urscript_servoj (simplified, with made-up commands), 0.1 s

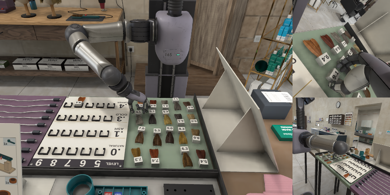R joints 103 76 63 120 -60 -58 -67, 362 -155 886, 0 0 -100, -13 99 0, 32, tips 13 17 104, 20 61 105, 5 62 105, -9 34 55. Torso joints 753. Base. Camera 1037 -125 1433, -82 0 -58, -1 100 1
servoj([1.7980, 1.3281, 1.1079, 2.1004, -1.0433, -1.0050, -1.1765])
rq_move(154)
set_thumb([0.013, 0.017, 0.104])
set_index([0.020, 0.061, 0.105])
set_middle([0.005, 0.062, 0.105])
set_ring([-0.009, 0.034, 0.055])
set_torso([0.753])
set_base([0.000, 0.000, 0.0000])

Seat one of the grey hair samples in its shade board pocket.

servoj([1.7833, 1.3203, 1.0977, 2.0922, -1.0482, -0.9869, -1.1916])
rq_move(181)
set_thumb([0.013, 0.021, 0.104])
set_index([0.020, 0.058, 0.105])
set_middle([0.005, 0.057, 0.105])
set_base([0.000, 0.000, -0.0001])
